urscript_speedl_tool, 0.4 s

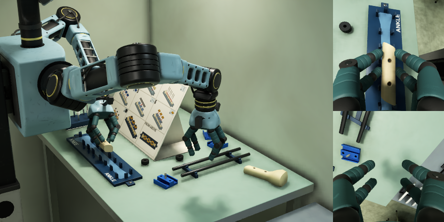R 107 653 1314, 0 100 0, 88 0 -48, 44, tips 19 -30 131, 19 30 131, -19 30 131, -19 -30 131. L -210 719 1537, 17 77 -61, -85 -21 -49, 18, tips 19 17 131, 19 -17 131, -19 -18 131, -19 19 131. Base. Camera 795, 0 37 93, 100 0 0

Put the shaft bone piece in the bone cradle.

speedl(in_tool([0.000, 0.000, 0.000, 0.00, 0.00, 0.00]), a=5) # right
rq_move(155) # right
set_thumb([0.000, 0.000, 0.000]) # right
set_index([0.000, 0.000, 0.000]) # right
set_middle([0.000, 0.000, 0.000]) # right
set_ring([0.000, 0.000, 0.000]) # right
speedl(in_tool([-0.001, 0.000, -0.001, 0.00, 0.00, 0.00]), a=5) # left
rq_move(214) # left
set_thumb([0.000, 0.000, 0.000]) # left
set_index([0.000, 0.000, 0.000]) # left
set_middle([0.000, 0.000, -0.002]) # left
set_ring([0.000, -0.002, 0.000]) # left
set_base([-0.011, 0.009, 0.045])
